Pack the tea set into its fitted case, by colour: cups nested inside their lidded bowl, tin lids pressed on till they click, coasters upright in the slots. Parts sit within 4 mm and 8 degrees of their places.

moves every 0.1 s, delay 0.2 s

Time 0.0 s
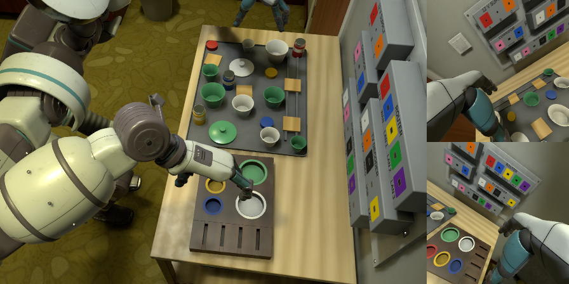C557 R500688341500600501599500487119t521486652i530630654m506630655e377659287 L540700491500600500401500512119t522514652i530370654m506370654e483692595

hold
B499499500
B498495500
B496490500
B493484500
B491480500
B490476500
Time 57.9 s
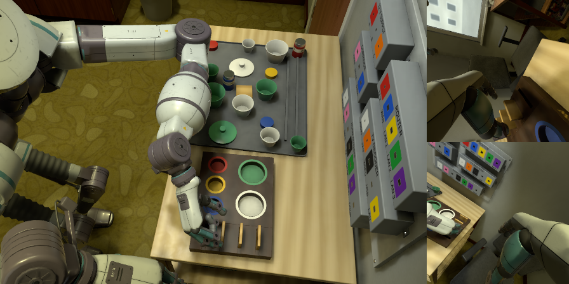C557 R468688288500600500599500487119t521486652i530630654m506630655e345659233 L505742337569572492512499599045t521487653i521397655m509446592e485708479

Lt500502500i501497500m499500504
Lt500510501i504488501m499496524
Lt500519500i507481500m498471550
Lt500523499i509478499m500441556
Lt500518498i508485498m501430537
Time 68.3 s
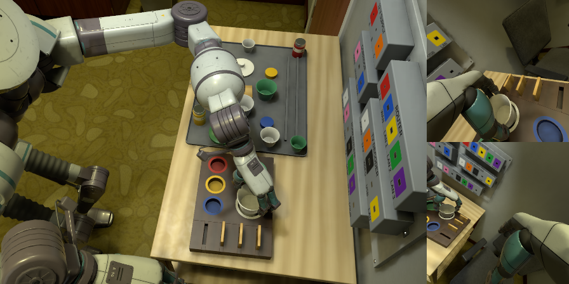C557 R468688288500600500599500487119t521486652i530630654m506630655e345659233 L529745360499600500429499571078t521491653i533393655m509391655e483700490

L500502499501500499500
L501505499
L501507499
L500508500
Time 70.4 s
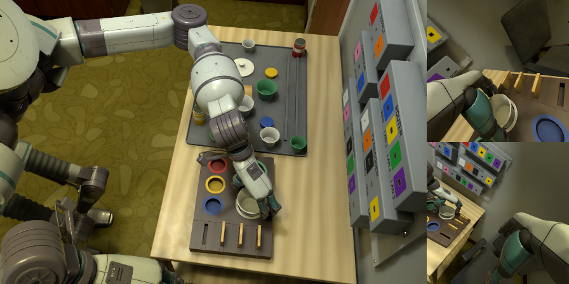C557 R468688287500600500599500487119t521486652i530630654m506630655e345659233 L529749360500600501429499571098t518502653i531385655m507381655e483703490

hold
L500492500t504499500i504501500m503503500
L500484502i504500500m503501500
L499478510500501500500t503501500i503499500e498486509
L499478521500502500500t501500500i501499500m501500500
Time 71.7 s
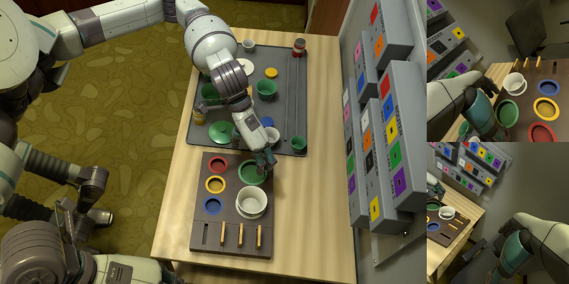C557 R468688287500600501599500487119t521486652i530630654m506630655e345659233 L528738393500600501433500574093t521498654i534384655m509385654e471697517

L500500551500502500500t500503499e471499534
L499501551501502500500e470499533
L499501551e470499530
L499502550500502501500e470500527
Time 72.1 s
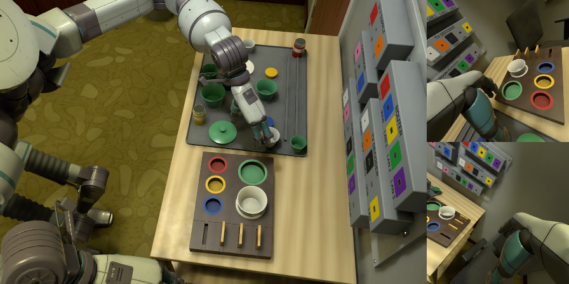C557 R468688288500600501599500487119t521486652i530630654m506630655e345659233 L528738416500600501436500576096t521500653i534383655m509383655e458697534

L499504550e469500526
L500506550500502501500e470499524
L500510545
L500513537500501500500
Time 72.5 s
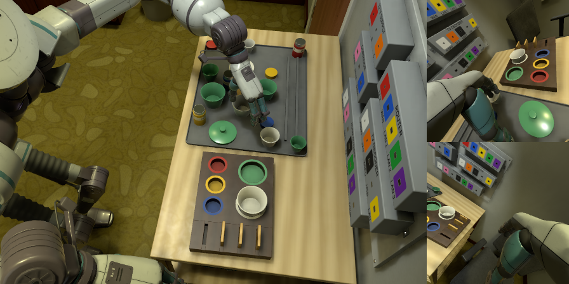C557 R468688288500600501599500487119t521486652i530630654m506630655e344659233 L528740438500600500438500578096t521500653i534383655m509383655e445697547

L500515523500501500500
L500515510
L500510502
hold
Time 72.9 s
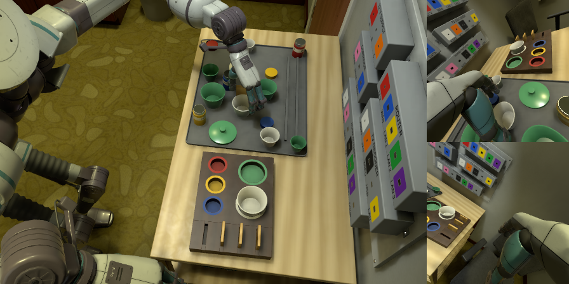C557 R468688288500600501599500487119t521486652i530630654m506630655e345659233 L528745452500600500439500579096t521500653i534383655m509384655e434698554

hold
hold
L499505500t500494501i500503500m500503500
L499511500t500493501i500504500m500504500
L499512500i500504500m500504500
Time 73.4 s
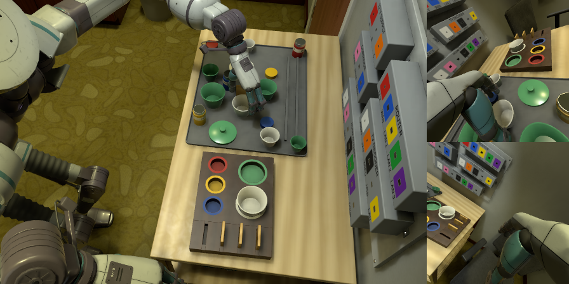C557 R468688287500600500599500487119t521486652i530630654m506630655e345659233 L528747452500600500439500579096t521500653i534383655m509384655e434699554

L500509500i500504500m500505500
L500504500t500498500i500504500m500505500
L500501500i500504500m500505500
Lt500498500i500505500m500505500
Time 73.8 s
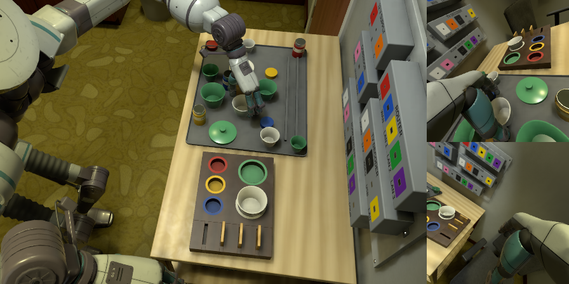C557 R468688287500600500599500487119t521486652i530630654m506630655e345659233 L527751452500600500439499579086t522494654i534387655m509387655e434700554

Li500505500m500505500
Lt500498500i500505500m500505500
Li500505500m500505500
Lt500498500i500505500m500505500
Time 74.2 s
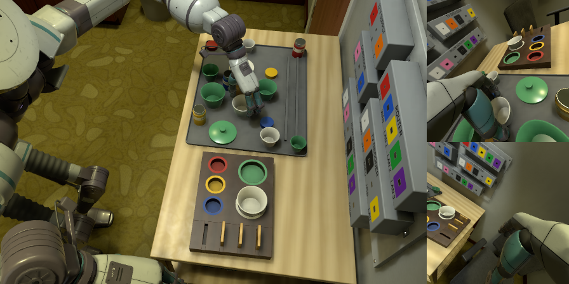C557 R468688287500600500599500487119t521486652i530630654m506630655e345659233 L527752452500600500439499579079t522492654i533393655m509394655e434700554

Lt500497500i500505500m500505500
Lt500502500i500505500m500500499
Li500505500
Lt500500499i500500499m500502500
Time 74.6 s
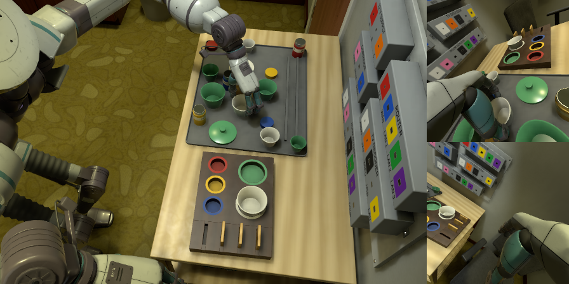C557 R468688287500600500599500487119t521486652i530630654m506630655e345659233 L527752452500600500439499579071t522491654i533400655m509399655e434700554

Lt500494500i500500499m500504500
Lt500490500i500501500m500506500
Lt500490500i500503500m500505499
Lt500490500i500505500m500506499
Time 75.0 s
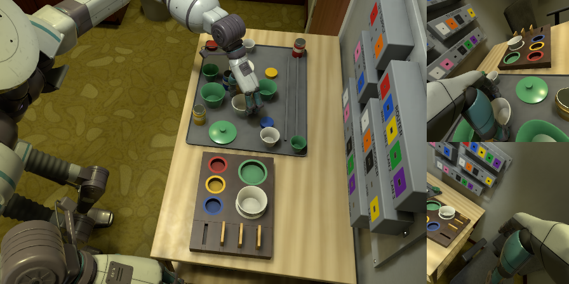C557 R468688287500600500599500487119t521486652i530630654m506630655e345659233 L527752452500600500439499579071t522493653i534402654m509400655e434700554

Lm500507499
hold
hold
L500494500
L500486498
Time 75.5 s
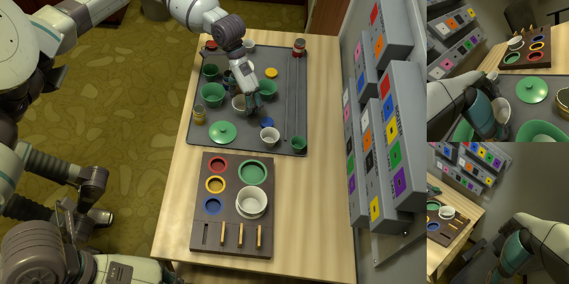C557 R468688287500600500599500487119t521486652i530630654m506630655e345659233 L527752452500600500439499579068t522490654i534402654m509401655e434700554

L500479491e507492496
L500476481e513492492
L501479466e523494485
L501485455
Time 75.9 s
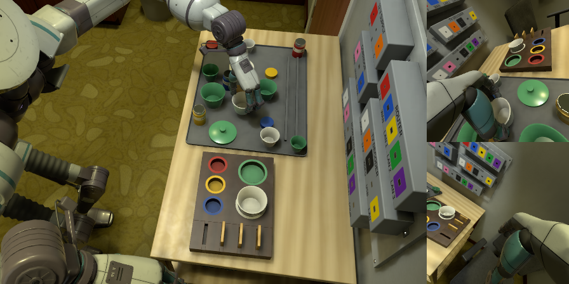C557 R468688288500600500599500487119t521486652i530630654m506630655e345659233 L527748452500600500439500579068t522490654i534402654m509401655e435699554

L501490449
L502492448
L501493447e533498470
L501493447e532497468
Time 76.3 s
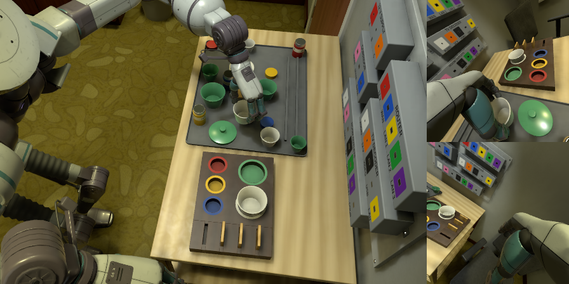C557 R468688287500600500599500487119t521486652i530630654m506630655e345659234 L528739433500600500439499579068t522490654i534402654m509401655e447697545

L501494447e532497465
L501495447e530498465
L501494447e529497463
L501493447e528497460
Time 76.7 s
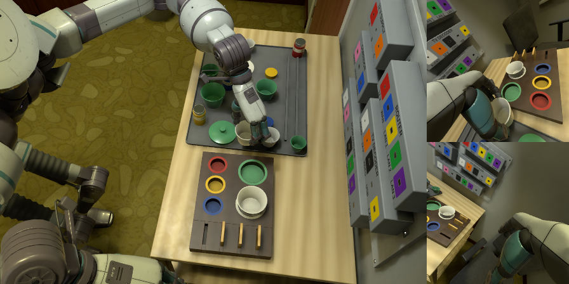C557 R468688288500600500599500487119t521486652i530630654m506630655e345658233 L528736409499600501439499579068t522490654i534402654m509401655e461697530

L500494447e526497460
L501494448e524496459
L501494448e522496458
L501495449e520496457
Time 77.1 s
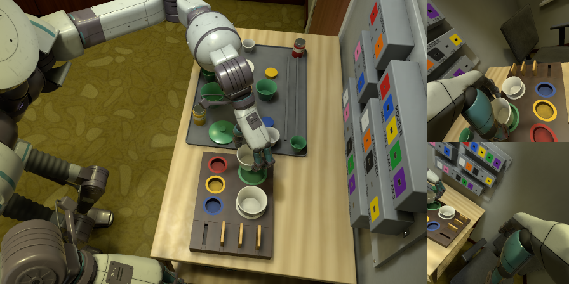C557 R468688288500600500599501487119t521486652i530630654m506630655e345658234 L528734389499600501439499579068t522490654i534402654m509401655e473695513

L500499456e516498462
L500505466e511501471
L501517481
L501528494
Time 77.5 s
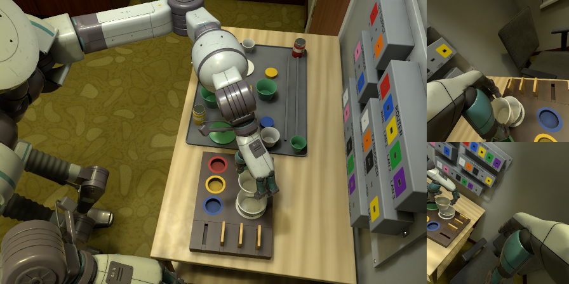C557 R468688287500600500599501487119t521486652i530630654m506630655e345658234 L528732364499600501439499579068t522490654i534402654m509401655e482693494

L501529500
L500522501
L499511500
hold
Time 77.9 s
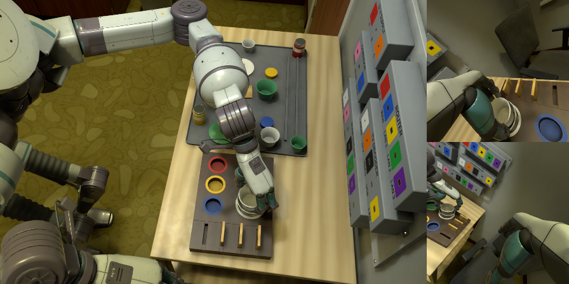C557 R468688287500600500599500487119t521486652i530630654m506630655e345659233 L529741359499600501439499579068t522490654i534402654m509401655e483699490

L500499500
hold
hold
hold
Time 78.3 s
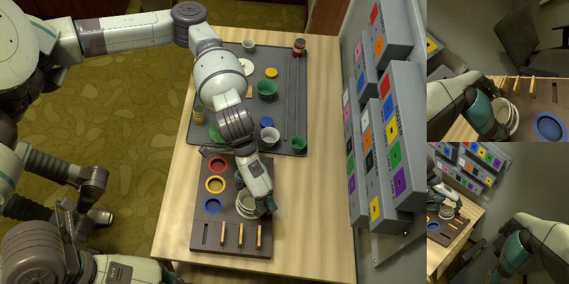C557 R468688287500600500599500487119t521486652i530630654m506630655e345659233 L529745359500600500439500579068t522490654i534402654m509401655e483701490

Lt498507500i500494500m501494501
Lt498508500
Lt498510499
Lt499507499i499494500m499496500
Li498495500m498497499
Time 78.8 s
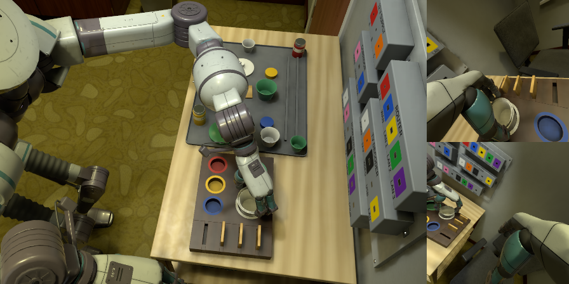C557 R468688287500600500599500487119t521486652i530630654m506630655e345659233 L529745359500600500439500579076t521494654i534399654m509397656e483701490

Lt500501500m498497499
Li498498500m498497499
Li498499500m498497499
Lt500499500
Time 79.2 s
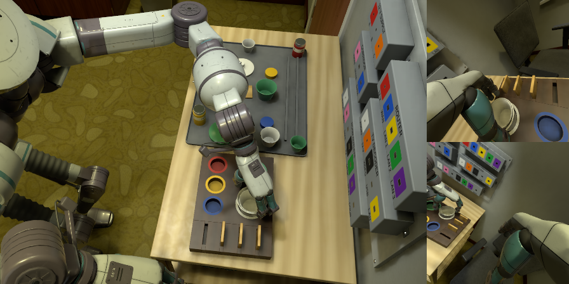C557 R468688287500600500599500487119t521486652i530630654m506630655e345659233 L529745359500600500439500579088t520501653i532392654m508393655e483700490

Lm499499500
hold
hold
L500493501t502496500i503498500m503500500
L501487505i503499500m503501500
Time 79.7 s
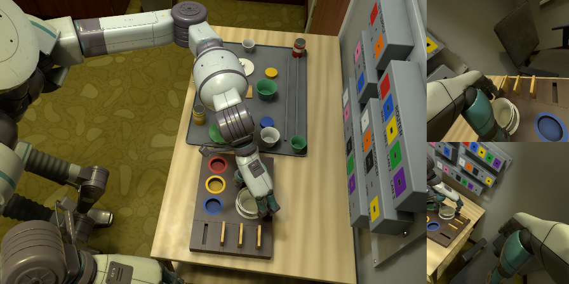C557 R468688287500600500599500487119t521486652i530630654m506630655e345659233 L529745359500600500439500579089t520500653i530392654m506390654e483700490

L505488516t501493501i503501500m503502500e496491513
L509494529t500497500i501499500m501499500e492492523
L513499540
L514502546
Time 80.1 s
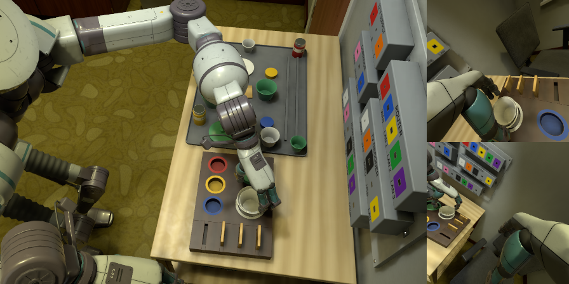C557 R468688287500600501599500487119t521486652i530630654m506630655e345659233 L530740364500600500439500579083t521495653i533391654m509391654e482698493

L515504548
L515504548e483503532
L515504548e483500530
L515505547e483501528
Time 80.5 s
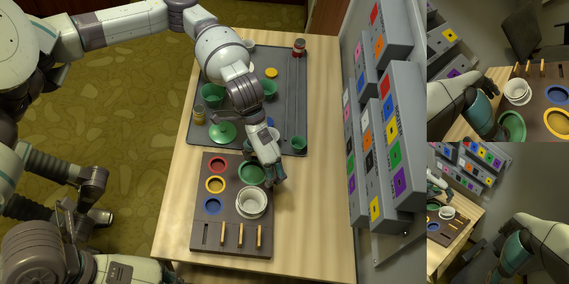C557 R468688288500600501599500487119t521486652i530630654m506630655e345659233 L537741384500600500439500579084t521494653i534390654m509389654e476699507

L515507547e483503526
L515507547e482503526
L514507544e484502522
L512507538e487502517
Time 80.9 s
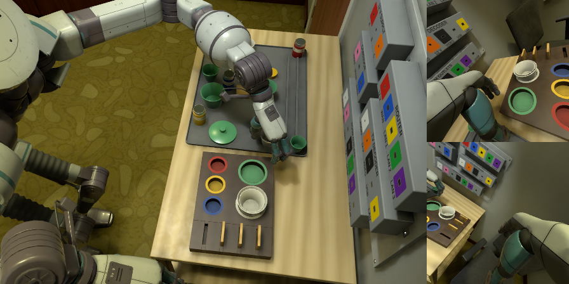C557 R468688287500600501599500487119t521486652i530630654m506630655e344659233 L543744405500600500439500579084t521494653i534390654m509389654e469700520

L509509526
L505511513
L501507505
L500502501
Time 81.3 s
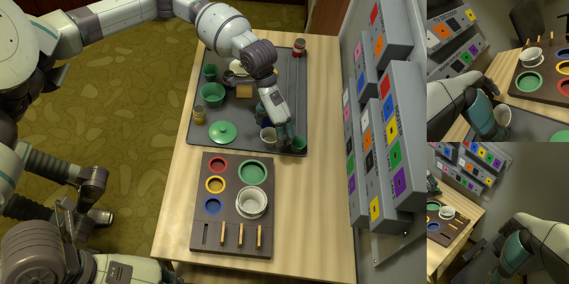C557 R468688288500600501599500487119t521486652i530630654m506630655e345659233 L548747418500600500439500579084t521494653i534390654m509389654e463701528

hold
hold
L500505500t500497500i500502500m500502500
L500510499t500494500i500506500m500505500
L500511500
